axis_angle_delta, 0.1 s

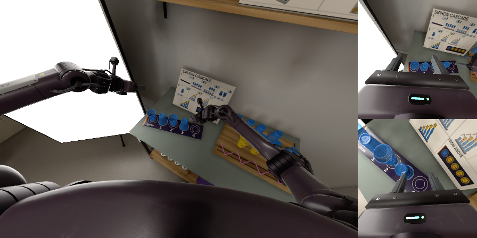R 598 -58 903, 45 29 -84, 56 -83 1, 59. L 598 276 1147, 72 -23 -66, -29 -96 1, 78. Base. Camera 127 9 1562, 56 5 -83, 9 -100 0

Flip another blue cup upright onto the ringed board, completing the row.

right position: 0.4 -5.5 0.3; rotation: -0.06 -0.03 -1.00 8.1
left position: 0.0 0.0 0.0
base: 0.0 0.0 0.0
